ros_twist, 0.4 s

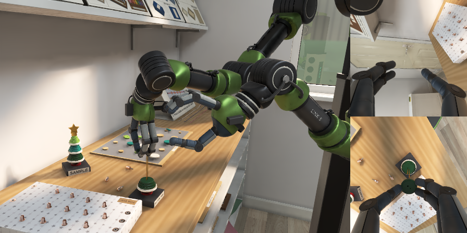R 596 149 961, 1 0 -100, -57 82 0, 25, tips 0 -22 145, 12 21 146, -12 19 146. L 507 338 1092, 96 26 -13, -13 -3 -99, 53, tips 0 35 145, 12 -35 146, -12 -35 146. Base. Camera 512 907 1265, -1 -96 -26, -100 0 4

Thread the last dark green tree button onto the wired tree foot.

right_twist: {linear: {x: -0.019, y: -0.011, z: 0.001}, angular: {x: 0.00, y: 0.02, z: 0.02}}
right_gripper: {position: 0.010}
right_thumb: {thumb_x: 0.000, thumb_y: 0.000, thumb_z: 0.000}
right_index: {index_x: 0.000, index_y: 0.000, index_z: 0.000}
right_middle: {middle_x: 0.000, middle_y: 0.000, middle_z: 0.000}
left_twist: {linear: {x: 0.000, y: 0.000, z: 0.000}, angular: {x: 0.00, y: 0.00, z: 0.00}}
left_gripper: {position: 0.053}
left_thumb: {thumb_x: 0.000, thumb_y: 0.000, thumb_z: 0.000}
left_index: {index_x: 0.000, index_y: 0.000, index_z: 0.000}
left_middle: {middle_x: 0.000, middle_y: 0.000, middle_z: 0.000}
cmd_vel: {linear: {x: 0.000, y: 0.000}, angular: {z: 0.000}}
